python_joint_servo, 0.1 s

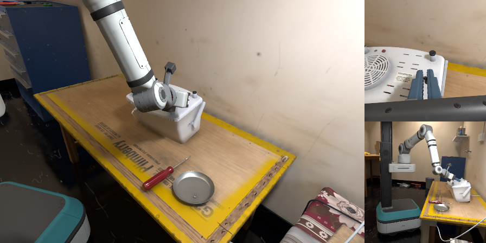R joints 74 62 96 106 59 21, 416 -561 203, 91 -17 -38, -17 -99 4, 6. Torso joints 368. Base. Camera -262 -711 528, 83 18 -52, 23 -97 4
arm.servo_j([1.288, 1.074, 1.677, 1.855, 1.038, 0.366])
arm.gripper.move(0.006)
torso.move(0.368)
base.move(0.000, 0.000, 0.000)

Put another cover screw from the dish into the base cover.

arm.servo_j([1.265, 1.103, 1.643, 1.878, 1.029, 0.367])
arm.gripper.move(0.000)
